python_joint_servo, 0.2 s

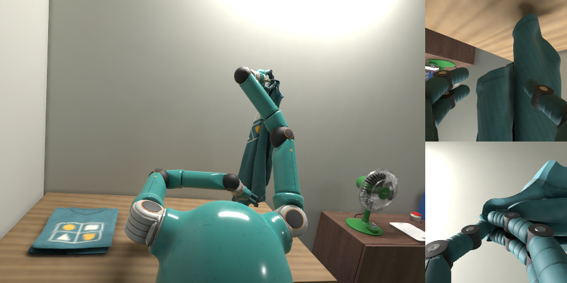R joints 169 44 -76 48 19 -106 -137, 548 -292 745, 58 -82 -1, -2 0 -100, 0, tips 0 -14 144, 12 -1 145, -12 -1 144. L joints 121 24 -67 109 -137 73 159, 463 -240 186, 56 -62 -55, 74 67 -1, 64, tips 0 41 145, 12 -40 147, -12 -40 147. Torso joints 357. Base. Camera -677 250 669, 96 -23 -18, -21 -97 14
right.servo_j([2.951, 0.764, -1.326, 0.829, 0.327, -1.853, -2.392])
right.gripper.move(0.000)
right.move_thumb(0.000, -0.014, 0.144)
right.move_index(0.012, -0.001, 0.145)
right.move_middle(-0.012, -0.001, 0.144)
left.servo_j([2.109, 0.411, -1.167, 1.897, -2.386, 1.268, 2.782])
left.gripper.move(0.064)
left.move_thumb(0.000, 0.041, 0.145)
left.move_index(0.012, -0.040, 0.147)
left.move_middle(-0.012, -0.040, 0.147)
torso.move(0.357)
base.move(0.000, 0.000, 0.000)

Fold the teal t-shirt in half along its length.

right.move_thumb(0.000, 0.004, 0.135)
right.move_index(0.012, -0.015, 0.137)
right.move_middle(-0.012, -0.013, 0.138)
left.servo_j([2.115, 0.381, -1.168, 1.852, -2.399, 1.254, 2.772])
